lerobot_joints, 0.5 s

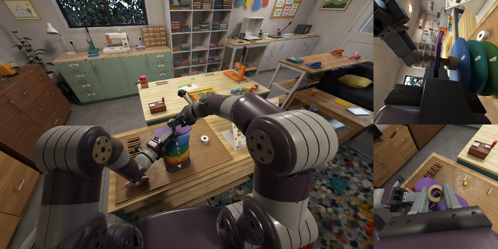R joints -6 -4 19 103 -120 -44 -90, 466 -10 359, 40 65 -65, 85 -53 0, 38. L joints -9 1 38 131 -32 -81 -85, 438 13 296, 76 -65 -1, -1 1 -100, 13. Torso joints 616. Base. Camera 22 -12 757, 72 -10 -69, -14 -99 0
{"right_j1.pos": -6.3, "right_j2.pos": -4.3, "right_j3.pos": 19.5, "right_j4.pos": 103.0, "right_j5.pos": -120.4, "right_j6.pos": -44.0, "right_j7.pos": -90.4, "right_grip.pos": 41, "left_j1.pos": -8.6, "left_j2.pos": 0.8, "left_j3.pos": 38.3, "left_j4.pos": 131.2, "left_j5.pos": -32.0, "left_j6.pos": -81.2, "left_j7.pos": -84.9, "left_grip.pos": 14, "t1.pos": 616.1, "forward.pos": 0.0, "left.pos": 0.0, "turn_left.pos": 0.0}

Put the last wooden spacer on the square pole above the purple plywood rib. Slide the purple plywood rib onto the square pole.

{"right_j1.pos": -6.3, "right_j2.pos": -4.1, "right_j3.pos": 22.5, "right_j4.pos": 104.3, "right_j5.pos": -116.1, "right_j6.pos": -41.8, "right_j7.pos": -96.2, "right_grip.pos": 30, "left_j1.pos": -8.8, "left_j2.pos": 5.7, "left_j3.pos": 42.9, "left_j4.pos": 127.9, "left_j5.pos": -31.4, "left_j6.pos": -86.6, "left_j7.pos": -88.2, "left_grip.pos": 0, "t1.pos": 616.2, "forward.pos": 0.0, "left.pos": 0.0, "turn_left.pos": 0.0}
